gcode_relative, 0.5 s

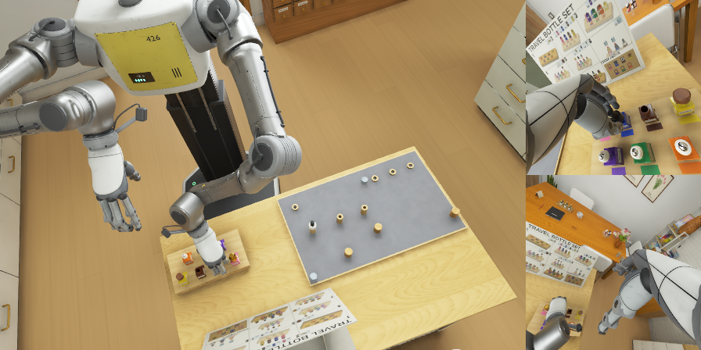R 562 10 548, 0 0 -100, 100 0 0, 104, tips 9 -10 133, 25 112 135, 7 113 135, -11 113 131. L 573 75 86, 0 -2 -100, -86 -52 1, 26, tips 15 -30 134, 25 -72 135, 7 -72 135, -11 -44 71. Base. Camera 951 365 1253, -51 -9 -86, 5 99 -13

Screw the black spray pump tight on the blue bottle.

T1 G91 G1 X0.1 Y-0.4 Z0.0
T2 G91 G1 X-0.9 Y-0.6 Z-0.1 A0.3 B0.1 C11.7 S19.7
T2 M100 (thumb) -0.3 -0.1 -0.9
T2 M100 (index) 0.1 -1.1 0.1
T2 M100 (middle) 0.0 3.7 0.1
